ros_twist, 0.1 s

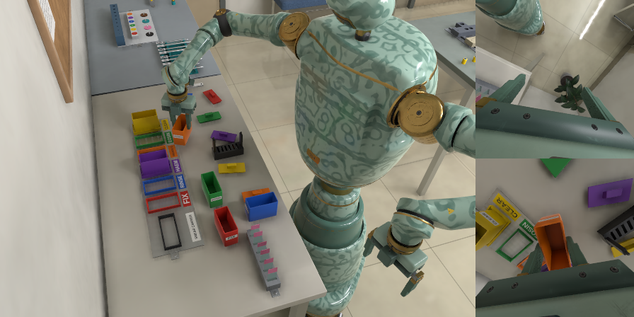R 407 -417 92, 0 0 -100, -73 69 0, 43. L 270 410 178, 1 -1 -100, 0 100 -1, 110. Base. Camera 822 631 1039, -37 -60 -71, -85 53 0

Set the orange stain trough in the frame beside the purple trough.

right_twist: {linear: {x: 0.128, y: -0.001, z: 0.012}, angular: {x: -0.01, y: -0.03, z: -1.07}}
right_gripper: {position: 0.040}
left_twist: {linear: {x: 0.000, y: 0.000, z: 0.000}, angular: {x: 0.00, y: 0.00, z: 0.00}}
left_gripper: {position: 0.110}
cmd_vel: {linear: {x: 0.000, y: 0.000}, angular: {z: 0.00}}
